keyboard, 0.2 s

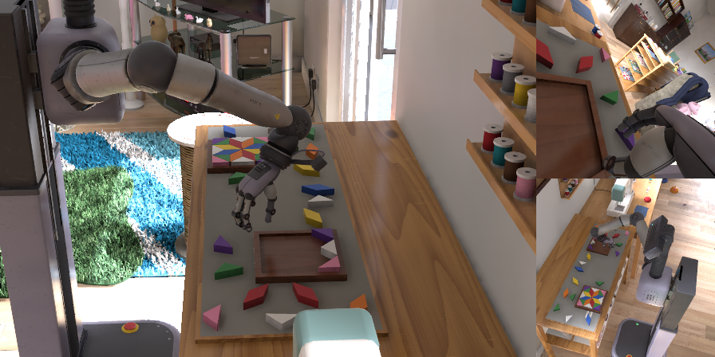R -26 771 1389, 1 100 0, -82 0 -58, 36, tips 13 15 104, 20 63 105, 5 64 106, -8 34 55. Base. Camera 839, 0 44 90, 100 1 0

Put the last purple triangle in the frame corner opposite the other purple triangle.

> a31 f5 s5 e3
